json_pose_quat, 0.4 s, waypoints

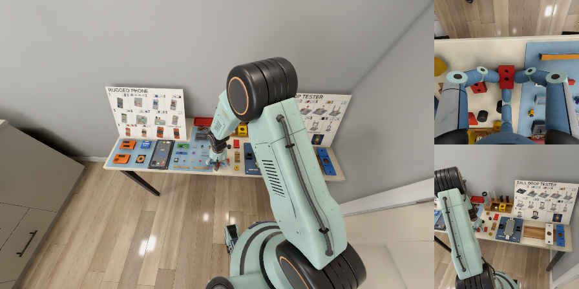R 405 155 1, 0 0 -100, 66 75 0, 25, tips 0 -22 132, 18 11 132, -17 9 132. Base. Camera 42 202 744, 54 -6 -84, -11 -99 0
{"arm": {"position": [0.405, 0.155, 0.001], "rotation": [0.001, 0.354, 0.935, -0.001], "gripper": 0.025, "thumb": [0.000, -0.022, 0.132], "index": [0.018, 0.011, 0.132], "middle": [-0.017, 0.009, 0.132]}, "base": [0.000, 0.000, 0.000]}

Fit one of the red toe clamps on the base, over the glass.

{"arm": {"position": [0.400, 0.140, 0.028], "rotation": [0.002, 0.353, 0.935, 0.000], "gripper": 0.010, "thumb": [0.000, -0.019, 0.131], "index": [0.016, 0.008, 0.131], "middle": [-0.015, 0.008, 0.132]}}
